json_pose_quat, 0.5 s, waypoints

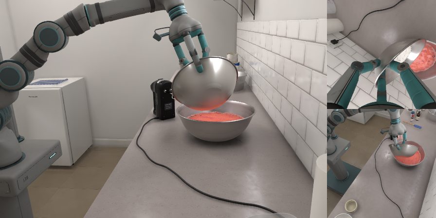R 766 92 311, 36 -22 -91, 2 97 -23, 0, tips 0 -12 178, 7 5 178, -6 5 178. Camera 787 -850 451, -15 95 -28, 99 14 -5
{"arm": {"position": [0.766, 0.092, 0.311], "rotation": [0.183, -0.012, 0.976, -0.114], "gripper": 0.000, "thumb": [0.000, -0.012, 0.178], "index": [0.007, 0.005, 0.178], "middle": [-0.006, 0.005, 0.178]}}

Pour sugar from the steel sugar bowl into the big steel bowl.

{"arm": {"position": [0.772, 0.132, 0.318], "rotation": [0.213, -0.033, 0.957, -0.192], "gripper": 0.017, "thumb": [0.000, 0.011, 0.164], "index": [-0.019, -0.011, 0.156], "middle": [0.019, -0.011, 0.156]}}
